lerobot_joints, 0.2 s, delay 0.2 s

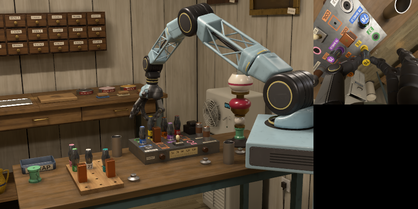R joints 31 57 -14 67 17 54 -41, 745 -531 171, 7 -1 -100, 99 -13 7, 19, tips 0 -22 175, 30 95 176, 0 20 178, -30 106 172. Torso joints 563. Base. Camera 44 1346 669, 33 -92 -21, -94 -33 -3
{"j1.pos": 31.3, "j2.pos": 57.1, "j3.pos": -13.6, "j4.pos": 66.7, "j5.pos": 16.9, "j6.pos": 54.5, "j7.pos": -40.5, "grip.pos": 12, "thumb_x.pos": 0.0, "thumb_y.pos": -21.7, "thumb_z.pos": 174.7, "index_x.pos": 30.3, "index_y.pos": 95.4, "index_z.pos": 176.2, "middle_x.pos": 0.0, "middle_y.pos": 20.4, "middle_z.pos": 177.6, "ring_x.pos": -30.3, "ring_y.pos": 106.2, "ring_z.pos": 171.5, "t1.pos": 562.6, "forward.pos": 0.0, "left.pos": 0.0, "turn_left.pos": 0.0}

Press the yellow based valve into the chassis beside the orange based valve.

{"j1.pos": 31.4, "j2.pos": 57.6, "j3.pos": -13.5, "j4.pos": 66.6, "j5.pos": 17.0, "j6.pos": 54.1, "j7.pos": -40.6, "grip.pos": 3, "thumb_x.pos": 0.0, "thumb_y.pos": 18.4, "thumb_z.pos": 151.7, "index_x.pos": 30.3, "index_y.pos": 95.3, "index_z.pos": 176.3, "middle_x.pos": 0.0, "middle_y.pos": -38.9, "middle_z.pos": 132.7, "ring_x.pos": -30.3, "ring_y.pos": 108.1, "ring_z.pos": 170.5, "t1.pos": 562.5, "forward.pos": 0.0, "left.pos": 0.0, "turn_left.pos": 0.0}
